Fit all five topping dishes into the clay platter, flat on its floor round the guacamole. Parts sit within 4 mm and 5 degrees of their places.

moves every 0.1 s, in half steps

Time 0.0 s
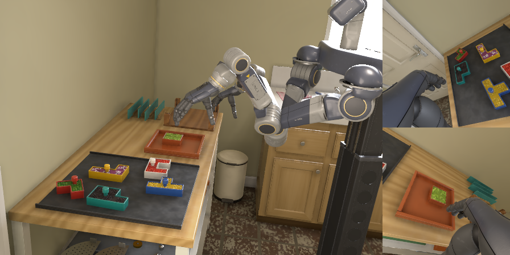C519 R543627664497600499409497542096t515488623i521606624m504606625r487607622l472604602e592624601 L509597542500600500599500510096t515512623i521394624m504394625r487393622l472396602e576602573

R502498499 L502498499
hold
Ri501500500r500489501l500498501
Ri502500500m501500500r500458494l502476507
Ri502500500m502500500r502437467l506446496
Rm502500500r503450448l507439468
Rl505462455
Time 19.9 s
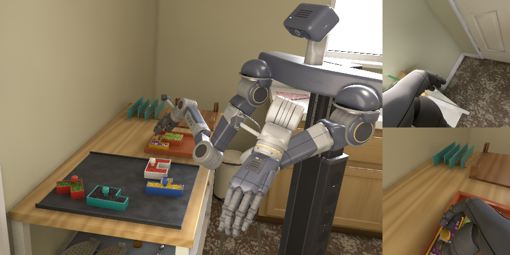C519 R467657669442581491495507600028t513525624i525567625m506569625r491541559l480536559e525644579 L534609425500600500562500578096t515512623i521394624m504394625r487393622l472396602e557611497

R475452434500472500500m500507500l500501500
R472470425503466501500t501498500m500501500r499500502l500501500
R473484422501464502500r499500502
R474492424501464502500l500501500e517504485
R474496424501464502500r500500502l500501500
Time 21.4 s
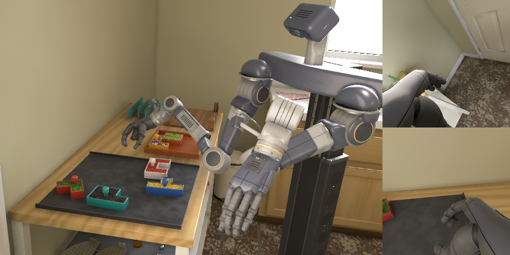C519 R446649602473580446413504549040t515520624i524574625m506574625r490540566l479539560e533646573 L534609425500600500562500578096t515512623i521394624m504394625r487393622l472396602e557611497

R482498422501464502500
R481498420501464502500
R482498422499466503500
R484498421499466503500
R486498420498466501500
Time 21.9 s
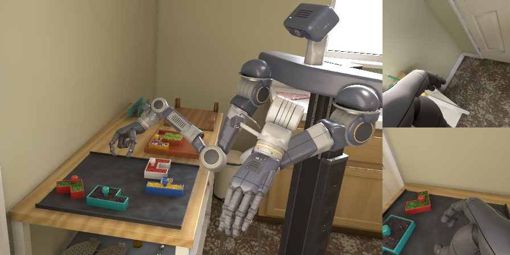C519 R441649579492580440401502516040t515520624i524574625m506574625r490540566l479539560e529642570 L534609425500600500562500578096t515512623i521394624m504394625r487393622l472396602e557611497

R486498420498466501500
R486498420499464503500
R488500419499464503500
R489502418498466501500
R489504418498466501500
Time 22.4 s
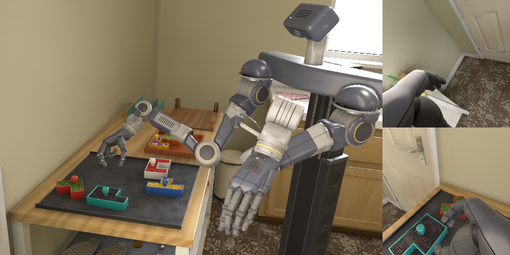C519 R437649556512579440402501482040t515520624i524574625m506574625r490540566l479539560e524637568 L534609425500600500562500578096t515512623i521394624m504394625r487393622l472396602e557611497

R491510422499466503500
R494520432499470503500e480478492
R496528446498478501500
R498530468498488501500
R500526487500494500500
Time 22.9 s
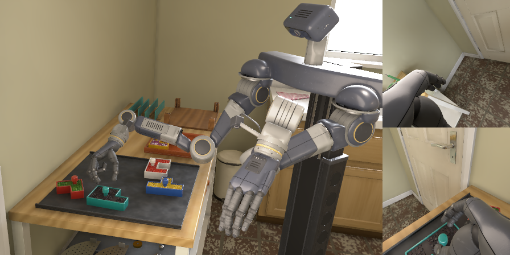C519 R435656540526579444409500458040t515520624i524574625m506574625r490540566l479539560e519633567 L534609425500600500562500578096t515512623i521394624m504394625r487393622l472396602e557611497

R503514496
hold
hold
hold
R501512502t500504500i500496500m500496500
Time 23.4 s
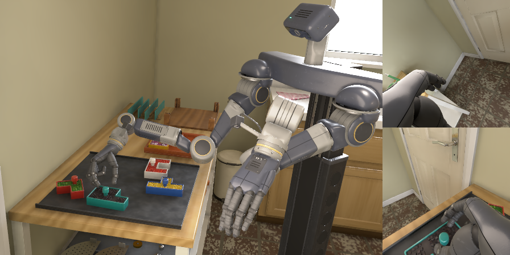C519 R436658539527579444410501457040t515520624i524574625m506574625r490540566l479539560e519633567 L534609425500600500562500578096t515512623i521394624m504394625r487393622l472396602e557611497

R502524504499502503500t500505500
R502524504i500496500m500496500
R503520501t500504500i500496500m500496500
R503514501t500504500i500496500m500496500
R503508501i500496500m500496500
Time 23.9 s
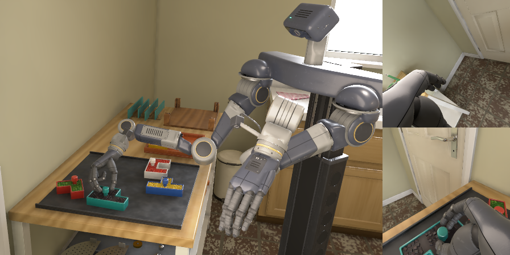C519 R435664539525579444409499458028t515525624i524568625m506568625r490540566l479539560e520635568 L534609425500600500562500578096t515512623i521394624m504394625r487393622l472396602e557611497

Rt500504500i500496500m500496500
R503500501t500504500i500496500m500496500
Rt500504500i500496500m500496500
Rt500504500i500495500m500496500
Rt500499500i500501500m500495500
Rt500505498i499497499m500498499
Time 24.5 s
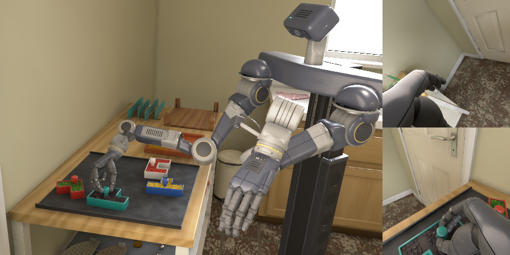C519 R435665540525579444409499458017t515530625i524563626m506562625r490540566l479539560e521635569 L534609425500600500562500578096t515512623i521394624m504394625r487393622l472396602e557611497

Rt502517495i498492497m500494497r500501498l500500498
Rt502522493i498490497m500493496r500500497l501500497
Rt502520493i499491497r500500497
R500498500i499490497m499492497r500500497l501501497
Rr500500497
Rt502519493m499491496r500500497l500500498
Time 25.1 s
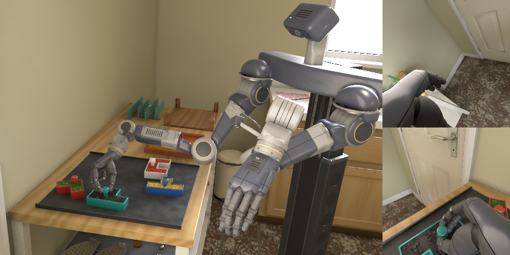C519 R435665539525579444409499458014t515532624i524562625m506561625r490540561l479540555e520635569 L534609425500600500562500578096t515512623i521394624m504394625r487393622l472396602e557611497

Rt502520493i498489496r500500497l500500498
Rl500500498
Rl502499503
Rl501499503
Rl501499503
Rl501499502
hold
Rl502498502
hold
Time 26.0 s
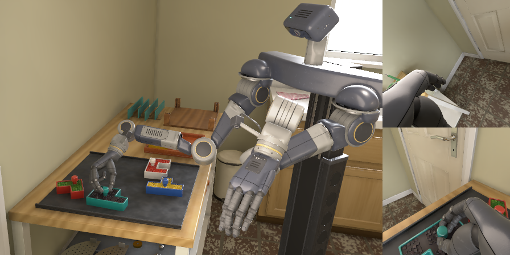C519 R435665539525579444409499458014t515532624i524562625m506561625r490540559l480537557e520635569 L534609425500600500562500578096t515512623i521394624m504394625r487393622l472396602e557611497

hold
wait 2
R503486501
R503472501
R503456501
R503448501
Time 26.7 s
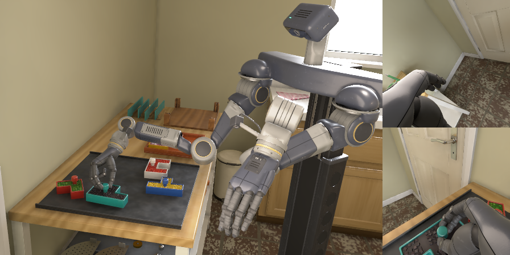C519 R435660540525579444409499458014t514532624i524562625m506561625r490540559l481536558e520634568 L534609425500600500562500578096t515512623i521394624m504394625r487393622l472396602e557611497

R503462501
hold
hold
hold
R502476504499500498500
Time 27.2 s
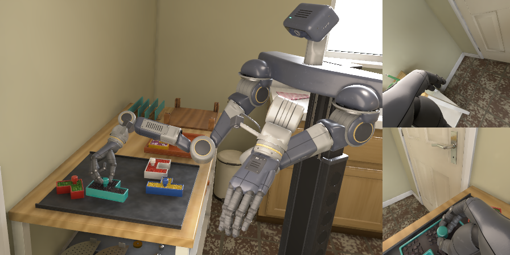C519 R435656540525579444409499458014t514532624i524562625m506561625r490540559l481536558e519633567 L534609425500600500562500578096t515512623i521394624m504394625r487393622l472396602e557611497

R501454511498504496500
R500442531497516495500
R499444554499526494500e495490494
R499460567500532496500
R502476572499536498500
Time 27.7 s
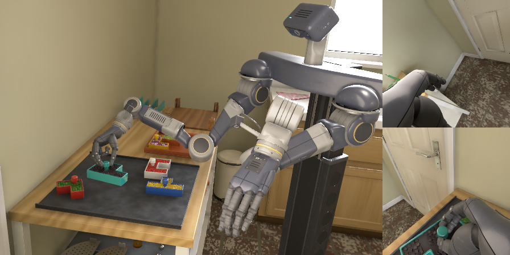C519 R434644548520577440404503472014t514532624i524562625m506561625r490540559l481536558e518632566 L534609425500600500562500578096t515512623i521394624m504394625r487393622l472396602e557611497

R504488573500536500500
R505492571500536500500
R509496569500536500500
R509496569500536500500
R511496568500536500500
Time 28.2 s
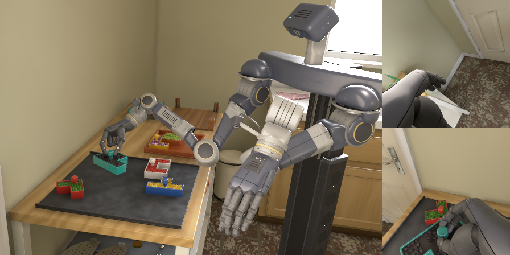C519 R434642568498577436400503507014t514532624i524562625m506561625r490540559l481536558e523637568 L534609425500600500562500578096t515512623i521394624m504394625r487393622l472396602e557611497

R513498569500538500500
R515496568500536500500e518510496
R515496568500536500500e515508495
R519498566500536500500e517510498
R521496566500536500500
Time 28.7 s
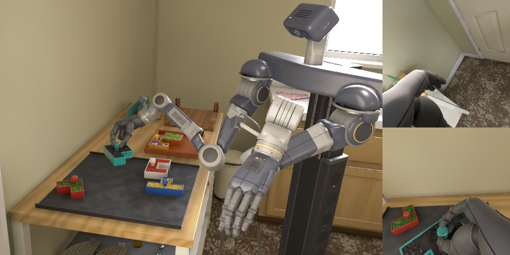C519 R437642587476577441409503542014t514532624i524562625m506561625r490540559l481536558e529641568 L534609425500600500562500578096t515512623i521394624m504394625r487393622l472396602e557611497

R521496566500538500500
R523498566500538500500
R526496563500536500500
R527496565502536499500
R529496564500536500500
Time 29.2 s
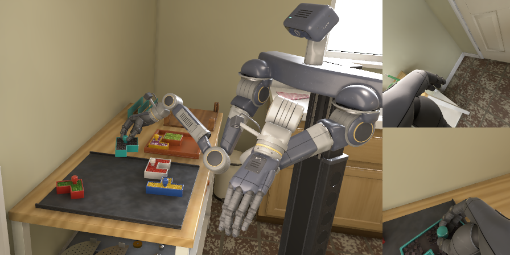C519 R442642606456577453430503571014t514532624i524562625m506561625r490540559l481536558e533643568 L534609425500600500562500578096t515512623i521394624m504394625r487393622l472396602e557611497

R531496563500536500500
R532496562500536500500
R534498561500538500500e506498490
R536498560500538500500e506496488
R536496560500536500500e502496490
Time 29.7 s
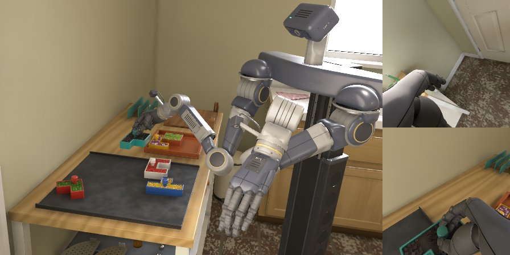C519 R450642626442577474463504593014t514532624i524562625m506561625r490540559l481536558e536644567 L534608425500600500562500578096t515512623i521394624m504394625r487393622l472396602e557611497

R538496559500536500500e498496492
R540496559500536500500
R542496560502538499500
R543496561502538499500
R544496559500536500500
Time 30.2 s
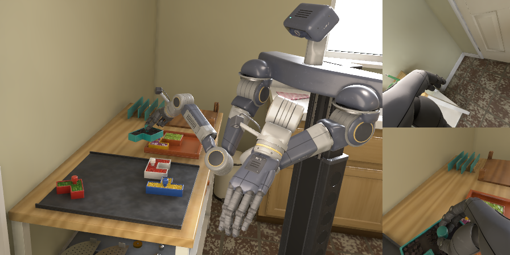C519 R461642644437577496498503600014t514532624i524562625m506561625r490540559l481536558e535643565 L534609425500600500562500578096t515512623i521394624m504394625r487393622l472396602e557611497

R546496558500536500500
R548498557500538500500
R550498558500538500500
R552496557500536500500
R552496557501536502500
